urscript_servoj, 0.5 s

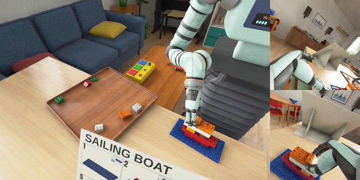R joints 3 19 -23 128 38 -91 72, 382 -111 105, 3 38 -92, 100 -8 0, 26, tips 13 20 104, 18 59 105, 4 60 105. L joints 2 80 -45 107 24 39 96, 362 279 152, 10 -98 -16, -99 -11 5, 81, tips 13 10 103, 18 -89 104, 3 -89 105. Torso joints 287. Base. Camera 754 -138 549, -61 -38 -70, -53 85 0
servoj([0.0543, 0.3310, -0.4014, 2.2394, 0.6563, -1.5857, 1.2653]) # right
rq_move(171) # right
set_thumb([0.013, 0.020, 0.104]) # right
set_index([0.018, 0.059, 0.105]) # right
set_middle([0.004, 0.060, 0.105]) # right
servoj([0.0363, 1.3884, -0.7820, 1.8591, 0.4210, 0.6836, 1.6826]) # left
rq_move(0) # left
set_thumb([0.013, 0.010, 0.103]) # left
set_index([0.018, -0.089, 0.104]) # left
set_middle([0.003, -0.089, 0.105]) # left
set_torso([0.287])
set_base([0.000, 0.000, 0.0000])

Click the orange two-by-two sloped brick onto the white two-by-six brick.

servoj([0.0490, 0.3306, -0.4080, 2.2328, 0.6428, -1.5713, 1.2608]) # right
rq_move(220) # right
set_thumb([0.015, 0.037, 0.099]) # right
set_index([0.018, 0.048, 0.102]) # right
set_middle([0.004, 0.054, 0.104]) # right
set_base([0.000, 0.000, 0.0002])
